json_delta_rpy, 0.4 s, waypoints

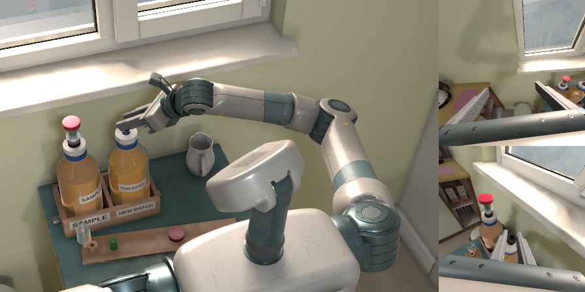R 708 75 319, 54 54 -65, 70 -71 0, 24. L 479 518 624, 79 16 -59, 15 -99 -5, 128. Base. Camera -583 375 1598, 64 -28 -72, -36 -93 5

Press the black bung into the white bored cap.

{"right": {"position": {"x": 1.6, "y": 1.6, "z": -2.2}, "rotation": {"roll": 0.0, "pitch": -0.1, "yaw": 0.0}, "grip": 0.13}, "left": {"position": {"x": -0.2, "y": -0.4, "z": 0.2}, "rotation": {"roll": 0.1, "pitch": 0.0, "yaw": 0.0}}, "base": {"forward": 0.1, "left": -0.2, "turn_left": 0.0}}
